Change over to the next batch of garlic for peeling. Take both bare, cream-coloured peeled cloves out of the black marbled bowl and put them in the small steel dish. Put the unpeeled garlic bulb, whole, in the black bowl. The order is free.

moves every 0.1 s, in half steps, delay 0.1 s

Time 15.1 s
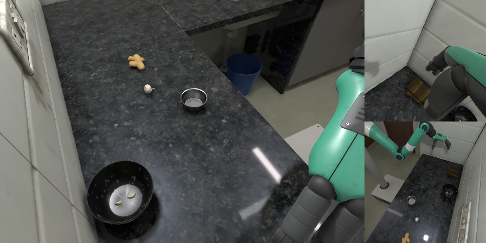C551 R541575273500599483430488430119t521486652i530630654m506630655

hold
R491508508500502503500t500506501i500494501m500494500
R475522520498506504500t500511501i500489501m500488500
R457536533497508508500t500511501i500487501m500488500
R444548545495510513500t500512500i500489500m500488500
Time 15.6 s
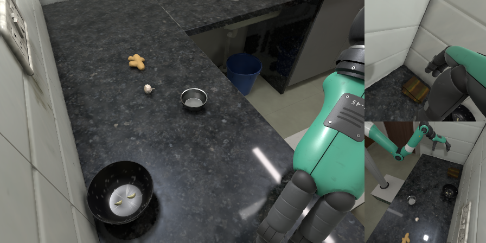C551 R537578276497598482428486432106t522495653i530620655m506622654

R437556552496514514500t500512500i500489500m500488500
R435558553495514515500t500512500i500490500m500488500
R435558553495514515500t500512500i500490500m500488500
R435560553495514515500t500511500i500489500m500488500
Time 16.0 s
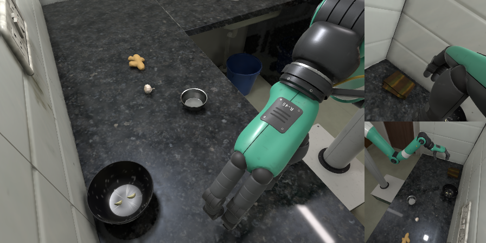C551 R523590287486597479424476440078t522509653i530607655m506607655

R434560552495514515500t500510500i500489500m500488500
R434560555495514515500t500509500i500489500m500488500
R435558553495514515500t500509500i500487500m500488500
R434558552495514515500t500509500i500494500m500495500
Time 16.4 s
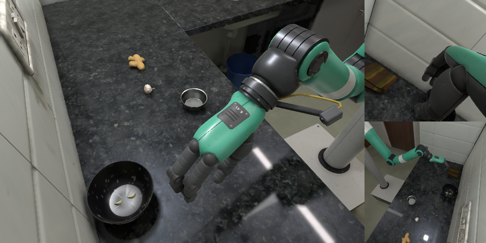C551 R507603299473594478421466449051t521521653i530593655m506592655

R434560552496516517500t500509500i500493500m500495500
R434560552496516517500t500502499i500496499
R440554549495514515500t501510498i500488498m500493499
R447548543496512514500t500502500i500499500m500499500
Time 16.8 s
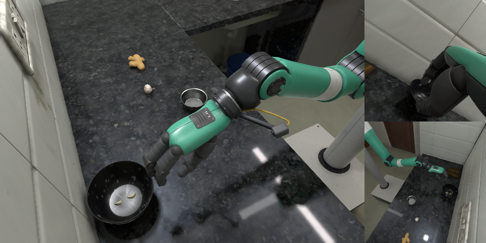C551 R492616310461590479420456459035t522529653i530584654m506585655

R457538533497508511500t500507499i500496499m500498499
R468530524497506508500t499498501i500505501m500502500
R479518516500506506500
hold
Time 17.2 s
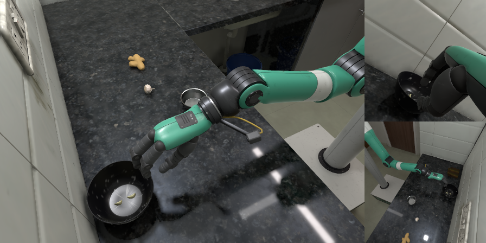C551 R483624317454586479421449465028t522534653i530582654m506584654

hold
hold
R500502500t500501500i500499500
R494518497
R490536495t501506499i500496499m500499500
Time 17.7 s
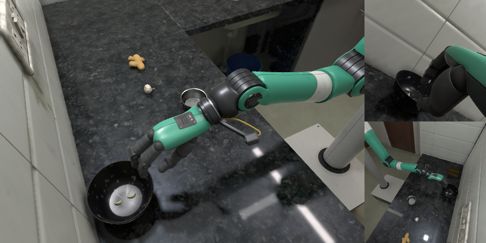C551 R482624317453586480422449465032t521532653i530584655m506584654

R486550494t500502500i500497500
R485556492t500503499i500498499
R486548494t500509498i500494498m500497499
R490530495t500498500i500501500m500501500
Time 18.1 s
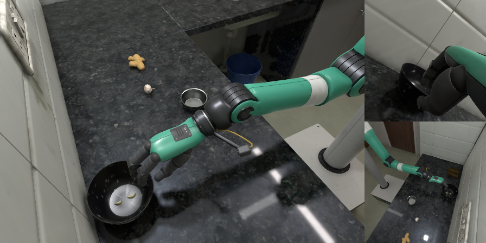C551 R479636316453586480421449465025t522536652i530580654m506583654

R496514498t500503500i500497500m500499500
Rt501507498i500495499m500497499
Rt501512497i500491498
Rt500496501i500503501m500501501
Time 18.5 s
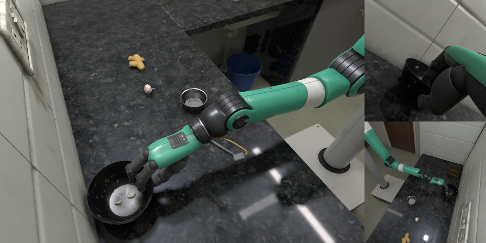C551 R478639315453586480422449465019t522540652i530577653m506582654

Rt499489503i500507502m500501502
R500500500t499492503i500503502m500500501
Rt499501501i500497501m500495500
Rt500506500m500495500
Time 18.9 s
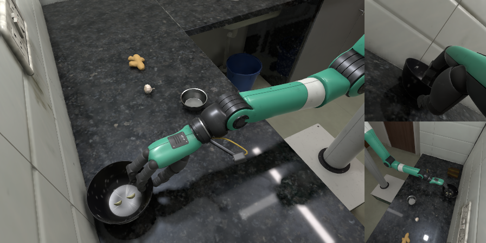C551 R478639315453586480422449465024t521536653i530579654m506581655

Rt500506500i500494500m500495500
Rt500505500i500494500m500495500
Rt500504500i500494500m500495500
Rt500505500i500494500m500495500
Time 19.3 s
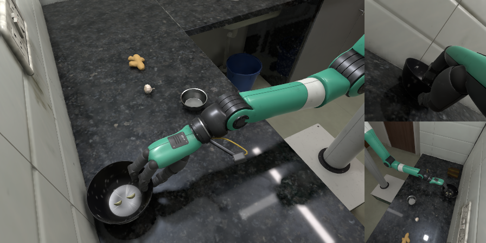C551 R478639315453586480422449465010t521543653i530572655m506575654

Rt500505500i500494500m500495500
Rt500499500m500495500
Ri500498499m500495500
Rt500507498i500493498m500499499
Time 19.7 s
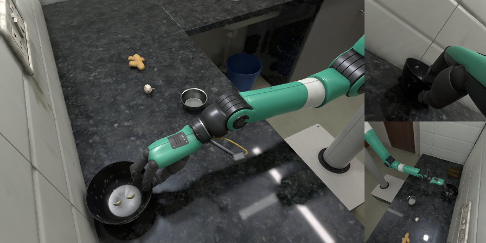C551 R478639315453586480422449465002t521545654i530567656m506569655

Rt502520494i499488496m500497498
Rt503530489i499482492m500494496
Rt504531487i499479490m501492495
R500498500m501491496
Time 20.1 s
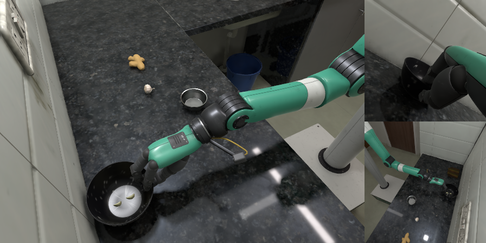C551 R478639315453586480421449465000t521547653i529565655m506568654

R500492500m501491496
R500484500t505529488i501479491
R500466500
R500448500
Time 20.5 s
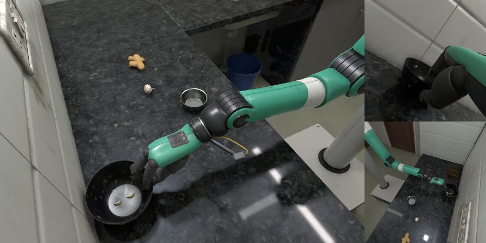C551 R478638315453586480421449465000t520548653i529565655m506568654

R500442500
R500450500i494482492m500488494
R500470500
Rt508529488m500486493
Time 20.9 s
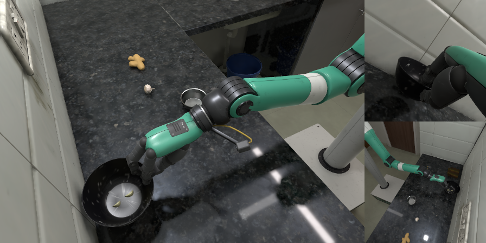C551 R478627316453586480421449465000t519548653i536562654m507571656

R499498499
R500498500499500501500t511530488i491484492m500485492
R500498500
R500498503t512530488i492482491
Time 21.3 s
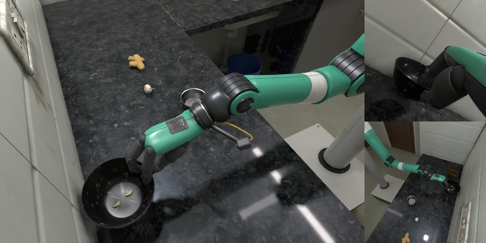C551 R478625315453586480421449465000t518548653i536562654m506571656

R505492514501500499500
R513484532507500496500
R520476555513500494500
R528472572517500492500t513530487
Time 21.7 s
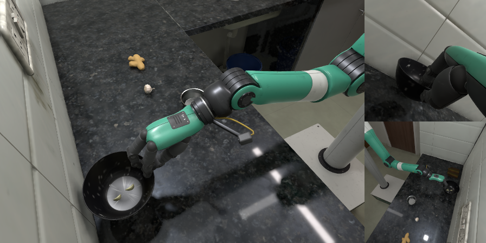C551 R480623321455587483421452463000t518548653i534562654m505571655

R536472581524500494500
R538474584531500496500
R540478585536502495500
R540478585536502495500t514530487i494480490m502485492
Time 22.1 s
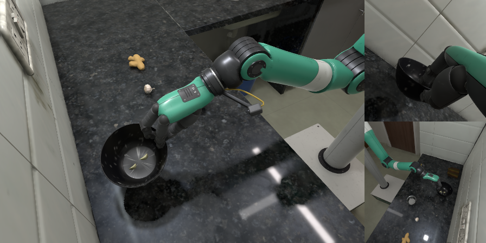C551 R487618337457590498419461456000t518548653i534562655m505571655

R541482584536502495500
R543484586537502496500
R541486584538502495500t515530487i497481491m500485492
R543488583538502495500
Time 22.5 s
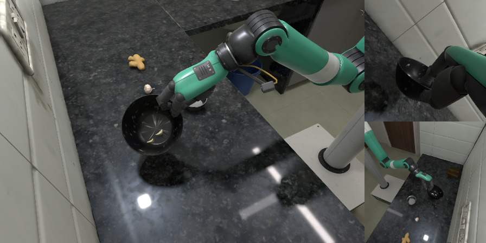C551 R496614357460589522418476448000t518548653i532563655m507570655

R541490581537502496500t516530487i499482492
R543494583537502496500i503483493m500487493
R541496581538504495500
R540498580538504495500t510530487i497478490m500489494
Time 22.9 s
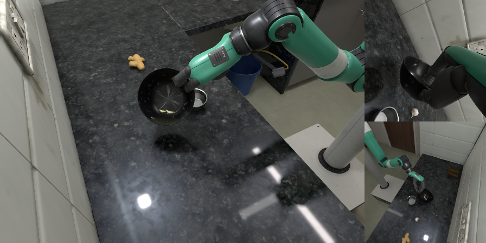C551 R506611376462580546417493444000t523548653i531565655m506568654

R540500580537504496500
R540500580537504496500
R539500576536502495500
R535500568533502497500
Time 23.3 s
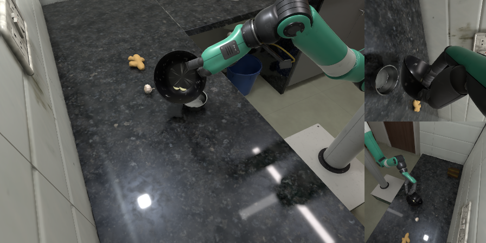C551 R514611395465565567416510447000t524548653i532565655m505568654

R527500554526504498500
R519500536517504498500
R509498519510502499500
hold
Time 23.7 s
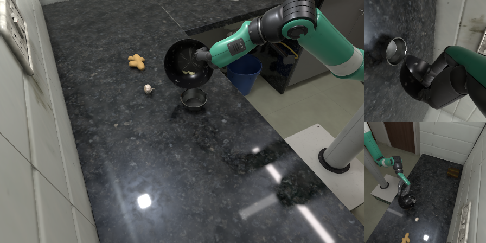C551 R521610407468553579416521451000t524547653i532565655m505568654

hold
hold
R503504494506500500500
R506508489513500499500
